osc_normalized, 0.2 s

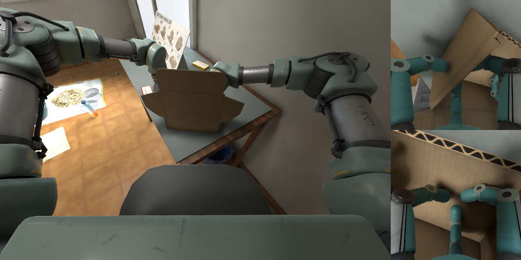R 518 -31 17, 9 23 -97, -35 -90 -25, 20, tips 0 -18 133, 16 8 133, -15 9 132. L 526 104 59, -13 -16 -98, 80 -60 -1, 28, tips 0 23 131, 19 -11 131, -18 -10 131. Base. Head 0 54. Camera 97 -1 494, 59 0 -81, 0 -100 0

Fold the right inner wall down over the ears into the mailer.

[0.000, 0.000, 0.000, 0.000, 0.000, 0.000, 0.64, 0.000, 0.000, 0.000, 0.000, 0.000, 0.000, 0.000, 0.000, 0.000, -0.001, -0.004, -0.026, -0.029, -0.061, -0.005, 0.95, 0.000, -0.031, -0.018, -0.039, 0.023, -0.026, 0.040, 0.024, -0.026, 0.000, 0.000, 0.000, 0.000, 0.000]
